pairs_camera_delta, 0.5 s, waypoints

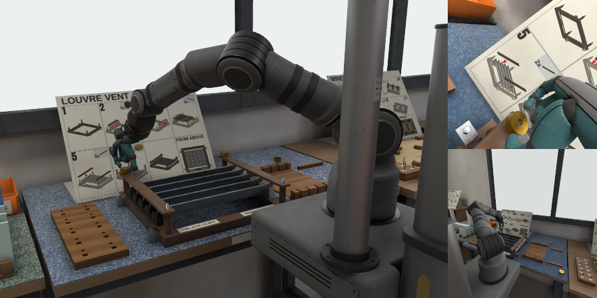R -257 55 1091, 1 97 26, -69 -18 70, 24, tips 14 14 90, 14 65 92, 5 36 62. Base. Camera 421, -1 -96 -26

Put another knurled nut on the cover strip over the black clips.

position x=+69 y=-50 z=+28 rotation rx=-0.1 ry=-0.5 rz=-0.1 grip=+1 thumb thumb_x=+0 thumb_y=-1 thumb_z=+0 index index_x=+1 index_y=+1 index_z=+0 middle middle_x=+0 middle_y=+0 middle_z=+0 | base forward=+0 left=+0 turn_left=+0.0
